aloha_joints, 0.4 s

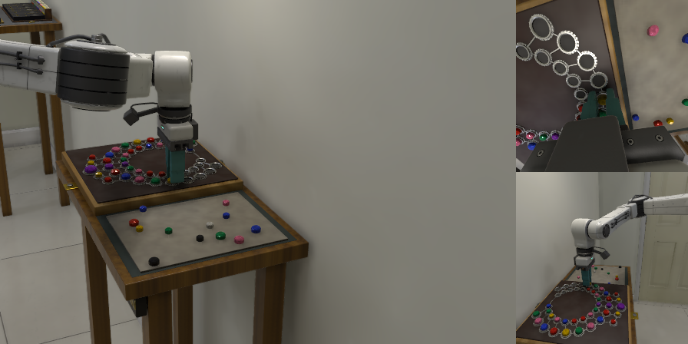R joints 63 90 -104 116 84 -77 71, 804 -113 43, 0 0 -100, -30 -96 0, 17. Torso joints 505. Base. Camera 108 -1163 600, 61 69 -40, 76 -65 4
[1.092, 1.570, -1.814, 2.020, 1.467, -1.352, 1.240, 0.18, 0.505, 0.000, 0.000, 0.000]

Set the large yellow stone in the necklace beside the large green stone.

[1.092, 1.568, -1.814, 2.018, 1.464, -1.352, 1.238, 0.34, 0.505, 0.000, 0.000, 0.000]
